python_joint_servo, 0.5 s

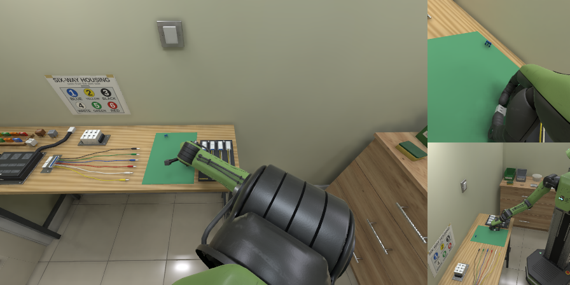R joints 0 31 101 -72 51, 479 -401 799, 6 -5 -100, 73 -68 8, 7, tips 17 31 106, 18 63 108, 6 44 74, -10 40 66. Torso joints 713. Head -55 48. Camera 95 -65 1467, 38 -55 -74, -82 -57 0
arm.servo_j([-0.006, 0.541, 1.765, -1.252, 0.896])
arm.gripper.move(0.007)
arm.move_thumb(0.017, 0.031, 0.106)
arm.move_index(0.018, 0.063, 0.108)
arm.move_middle(0.006, 0.044, 0.074)
arm.move_ring(-0.010, 0.040, 0.066)
torso.move(0.713)
head.move(-0.961, 0.839)

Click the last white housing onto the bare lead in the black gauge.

arm.servo_j([-0.007, 0.542, 1.763, -1.251, 0.897])
arm.gripper.move(0.002)
arm.move_thumb(0.018, 0.034, 0.105)
arm.move_index(0.019, 0.056, 0.106)
arm.move_middle(0.006, 0.044, 0.072)
